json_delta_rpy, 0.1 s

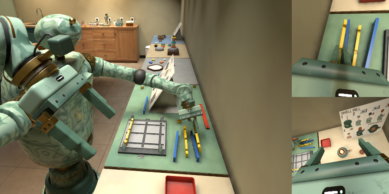R 395 -448 441, 68 -2 -73, -1 -100 2, 110. L 660 73 64, 28 -61 -74, -94 -1 -34, 9. Base. Camera 513 -732 652, -10 89 -45, 99 11 -2

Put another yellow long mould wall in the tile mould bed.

{"left": {"position": {"x": -22.6, "y": 3.6, "z": 1.9}, "rotation": {"roll": 0.0, "pitch": 2.5, "yaw": -0.1}, "grip": 0.00}}
